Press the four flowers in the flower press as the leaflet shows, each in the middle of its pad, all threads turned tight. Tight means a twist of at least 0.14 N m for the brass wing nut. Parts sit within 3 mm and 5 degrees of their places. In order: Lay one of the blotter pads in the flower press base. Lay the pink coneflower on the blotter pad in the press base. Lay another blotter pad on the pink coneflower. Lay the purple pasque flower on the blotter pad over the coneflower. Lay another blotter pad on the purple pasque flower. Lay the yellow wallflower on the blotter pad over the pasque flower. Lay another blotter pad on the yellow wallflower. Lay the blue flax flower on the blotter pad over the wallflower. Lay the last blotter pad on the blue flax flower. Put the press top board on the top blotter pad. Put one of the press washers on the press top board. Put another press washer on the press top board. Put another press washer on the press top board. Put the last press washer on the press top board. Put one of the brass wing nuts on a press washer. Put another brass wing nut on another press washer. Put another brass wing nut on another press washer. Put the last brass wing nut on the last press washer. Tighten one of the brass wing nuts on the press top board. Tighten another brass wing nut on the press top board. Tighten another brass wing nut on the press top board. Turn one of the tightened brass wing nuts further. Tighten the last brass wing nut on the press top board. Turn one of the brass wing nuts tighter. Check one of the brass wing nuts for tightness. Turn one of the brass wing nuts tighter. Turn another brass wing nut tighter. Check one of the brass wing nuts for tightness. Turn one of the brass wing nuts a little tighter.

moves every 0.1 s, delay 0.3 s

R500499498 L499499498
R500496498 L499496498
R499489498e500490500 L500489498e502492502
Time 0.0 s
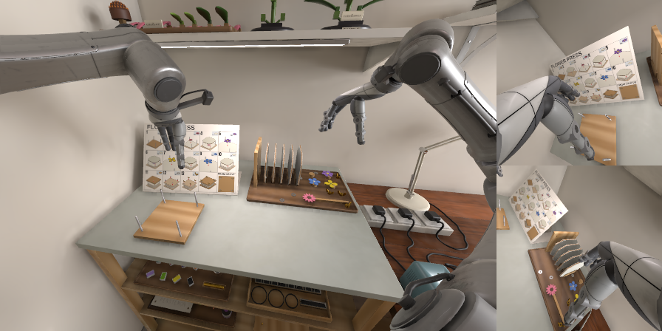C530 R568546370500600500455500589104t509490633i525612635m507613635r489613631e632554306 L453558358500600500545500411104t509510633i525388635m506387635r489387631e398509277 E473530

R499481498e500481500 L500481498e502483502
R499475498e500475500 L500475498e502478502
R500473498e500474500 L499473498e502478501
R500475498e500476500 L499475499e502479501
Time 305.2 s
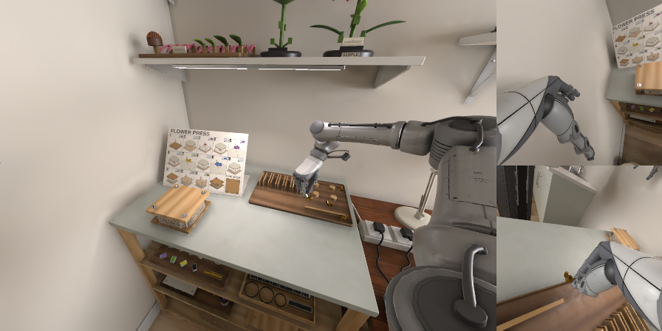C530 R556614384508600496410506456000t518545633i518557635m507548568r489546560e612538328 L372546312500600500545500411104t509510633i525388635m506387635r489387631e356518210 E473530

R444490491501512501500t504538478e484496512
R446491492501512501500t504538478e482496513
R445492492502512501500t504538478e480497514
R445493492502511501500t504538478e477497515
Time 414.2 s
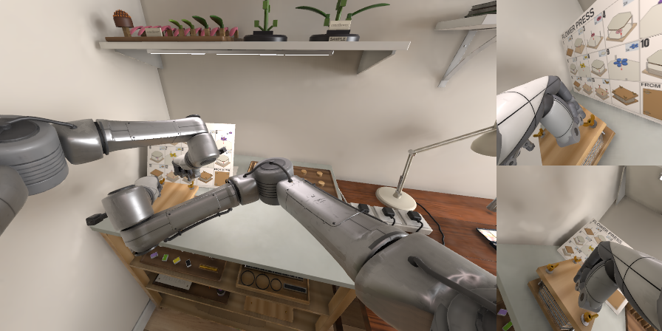C534 R420609352489593534472464589000t522548587i518555633m506547580r489543571e519574336 L443609383486598510579517441000t523452587i519448634m506453581r489457571e410536305 E483534

R500514499 L507506496
R501513499 L506507496e503512503
R501511499 L503509497e501512502
R500509499 L501510498
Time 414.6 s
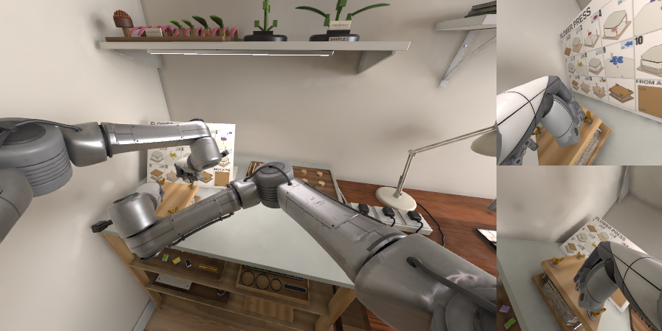C534 R420615352489593534471464589000t522548587i518555633m506547580r489543571e519577336 L445612382486598511578518440000t523452587i519448634m506453581r489457571e411538305 E483534

R500506499i500499500 L498506495
R501506499i500498501 L494503492
R501505499500500499500i500497501 L489500494
L486500498
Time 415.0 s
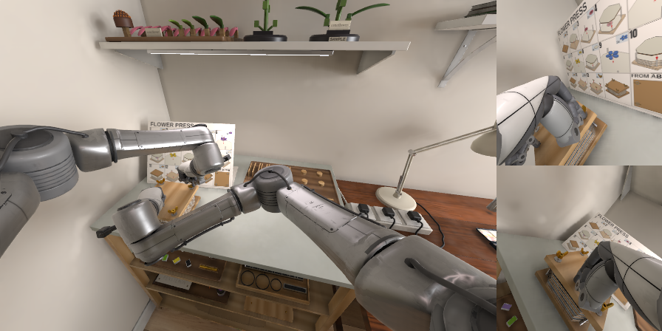C534 R420620352489593534471464589000t522548587i518555633m506547580r489543571e519580335 L446616382486598511578518440000t523452587i519448634m506453581r489457571e412541306 E483534

Ri500496499 L485500502i500501500
L486500505
Ri501496498 L489500508i499495502
Ri500498499 L493499510
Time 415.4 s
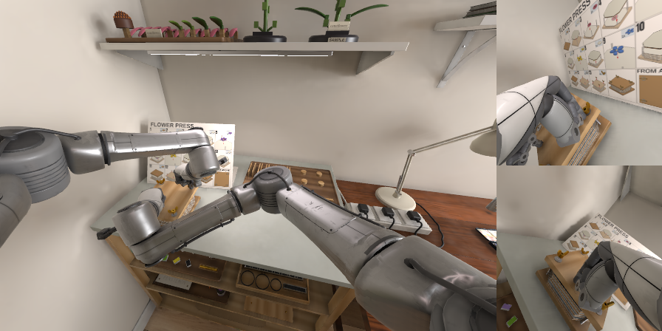C534 R420620352489593535471463588000t522548587i518554635m506547580r489543571e519580335 L443617380486598511578518440000t523452587i519452633m506453581r489457571e408541305 E483534

R501505500 L499499511i499495502
Ri501493498 L504499511i499494502
Ri501492497 L508500509i499494502
Ri502491496 L511500508i499495502
